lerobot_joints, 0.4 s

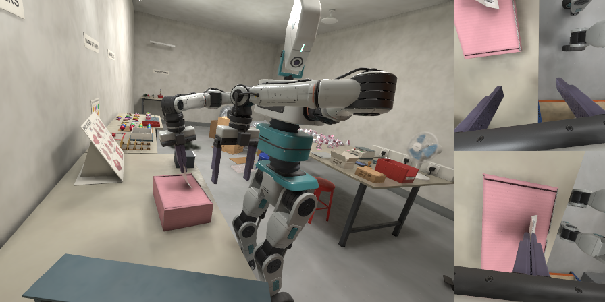R joints 83 -8 -88 38 92 -95 134, 517 21 900, -22 -1 -97, -97 -4 22, 0. L joints 107 55 -109 115 97 -81 -28, 412 242 961, 0 0 -100, -100 -6 0, 108. Torso joints 387. Base. Camera 704 784 1236, -42 -86 -29, -91 40 13
{"right_j1.pos": 82.9, "right_j2.pos": -7.9, "right_j3.pos": -88.2, "right_j4.pos": 38.0, "right_j5.pos": 92.3, "right_j6.pos": -95.4, "right_j7.pos": 133.5, "right_grip.pos": 0, "left_j1.pos": 107.2, "left_j2.pos": 54.7, "left_j3.pos": -109.4, "left_j4.pos": 114.8, "left_j5.pos": 96.8, "left_j6.pos": -81.1, "left_j7.pos": -28.3, "left_grip.pos": 84, "t1.pos": 387.5, "forward.pos": 0.0, "left.pos": 0.0, "turn_left.pos": 0.0}

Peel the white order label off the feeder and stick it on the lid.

{"right_j1.pos": 79.9, "right_j2.pos": -8.6, "right_j3.pos": -90.4, "right_j4.pos": 36.8, "right_j5.pos": 86.3, "right_j6.pos": -86.1, "right_j7.pos": 132.9, "right_grip.pos": 0, "left_j1.pos": 107.1, "left_j2.pos": 54.6, "left_j3.pos": -109.4, "left_j4.pos": 114.6, "left_j5.pos": 96.9, "left_j6.pos": -81.1, "left_j7.pos": -28.6, "left_grip.pos": 84, "t1.pos": 387.3, "forward.pos": 0.1, "left.pos": 0.0, "turn_left.pos": 0.0}
